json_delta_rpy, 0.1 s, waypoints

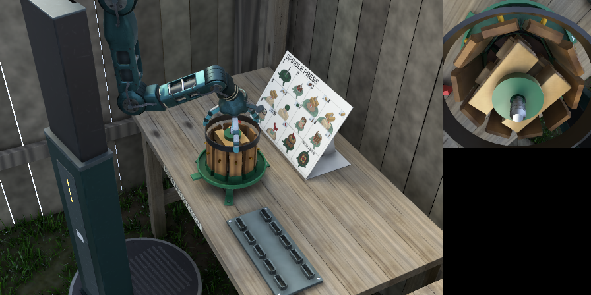R 339 -182 194, 0 0 -100, -100 7 0, 148, tips 0 -96 144, 84 48 144, -85 49 143. Base. Camera -620 -1279 1302, 50 60 -63, 77 -64 1

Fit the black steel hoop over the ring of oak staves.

{"arm": {"position": {"x": -0.2, "y": 0.3, "z": -16.0}, "rotation": {"roll": -0.1, "pitch": 0.3, "yaw": 0.2}, "thumb": {"thumb_x": 0.0, "thumb_y": 34.5, "thumb_z": 8.9}, "index": {"index_x": -47.0, "index_y": -29.0, "index_z": 10.0}, "middle": {"middle_x": 48.5, "middle_y": -31.0, "middle_z": 10.0}}, "base": {"forward": 0.7, "left": 0.0, "turn_left": 0.0}}
